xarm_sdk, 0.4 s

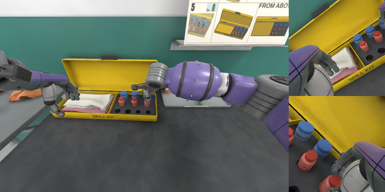R 604 -15 73, 4 -3 -100, 98 18 4, 30, tips 15 24 125, 24 69 126, 6 68 126, -11 42 59. L 434 253 192, 0 0 -100, -100 1 0, 60, tips 15 -9 124, 21 -84 125, 4 -84 125, -13 -85 121. Base. Head 0 38. Camera 197 0 412, 79 0 -62, 0 -100 0
right.set_servo_cartesian([604.5, -14.9, 73.4, 177.8, 1.9, 100.4])
right.set_gripper_position(263)
right.move_thumb(14.8, 23.5, 124.6)
right.move_index(23.9, 68.6, 125.7)
right.move_middle(6.2, 67.9, 125.7)
right.move_ring(-10.7, 42.3, 59.5)
left.set_servo_cartesian([434.2, 252.5, 192.5, -179.9, -0.1, -90.8])
left.set_gripper_position(529)
left.move_thumb(15.0, -9.5, 123.9)
left.move_index(20.9, -84.2, 125.3)
left.move_middle(4.1, -84.4, 125.4)
left.move_ring(-12.7, -85.1, 121.4)
base.move(0.0, 0.0, 0.0)
head.move(-0.1, 38.0)

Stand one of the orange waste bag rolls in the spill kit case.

right.set_servo_cartesian([604.0, -15.4, 75.4, 177.8, 1.9, 100.4])
right.set_gripper_position(264)
right.move_thumb(14.9, 24.1, 124.6)
right.move_index(23.8, 69.9, 125.9)
right.move_middle(6.2, 68.4, 125.7)
right.move_ring(-10.0, 41.0, 65.4)
left.set_gripper_position(532)
left.move_thumb(15.1, -9.3, 123.9)
left.move_index(20.9, -84.3, 125.3)
left.move_middle(4.1, -84.5, 125.4)
left.move_ring(-12.7, -85.2, 121.4)
